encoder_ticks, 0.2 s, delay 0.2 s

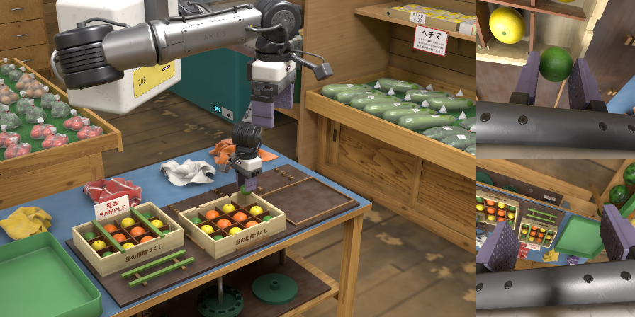R joints 117 51 -103 93 107 -97 42, 537 -313 608, 0 0 -100, 0 -100 0, 94. L joints 54 54 -118 122 34 -60 -30, 245 251 110, 0 0 -100, -86 51 0, 35. Torso joints 564. Base. Camera 901 -1306 1019, -36 82 -44, 92 40 0
3378,2624,872,3109,3267,947,2522,94,2659,2662,706,3437,2435,1361,1702,35,564,0,0,2048

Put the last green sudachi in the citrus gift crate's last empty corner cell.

3378,2624,872,3109,3268,947,2522,94,2610,2615,711,3359,2410,1395,1715,33,564,0,0,2048
